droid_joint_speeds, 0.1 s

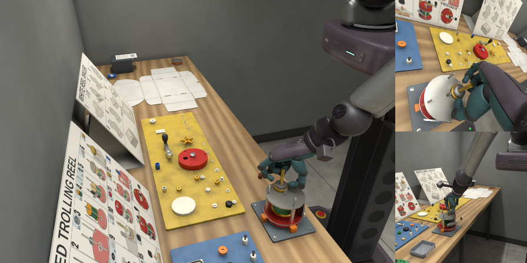R joints -89 78 -34 112 -9 7 124, 353 222 90, 3 4 -100, 80 -60 0, 22, tips 16 21 107, 17 72 108, 7 44 74, -10 40 65, -22 40 58. Torso joints 878. Base. Camera 629 773 614, -11 -84 -53, -99 15 -3

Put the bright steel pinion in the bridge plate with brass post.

[-0.01, -0.08, -0.02, 0.05, -0.02, 0.02, -0.03, 0.78, 0.000, 0.000, 0.000, 0.000, 0.000, 0.000, 0.000, 0.000, 0.000, 0.000, 0.000, 0.000, 0.000, 0.000, 0.000, 0.000, 0.000, 0.000, 0.00]
